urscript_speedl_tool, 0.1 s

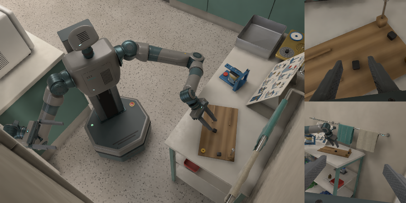R -608 1254 600, 99 8 -8, -8 -3 -100, 128. L 235 1461 735, 56 76 -33, -51 0 -86, 57. Base. Camera 1551, -7 85 53, 100 8 0

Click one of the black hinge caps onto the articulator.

speedl(in_tool([0.000, 0.000, 0.000, 0.00, 0.00, 0.00]), a=5) # right
rq_move(0) # right
speedl(in_tool([0.000, 0.000, 0.000, 0.00, 0.00, 0.00]), a=5) # left
rq_move(141) # left
set_base([0.000, 0.000, 0.00])
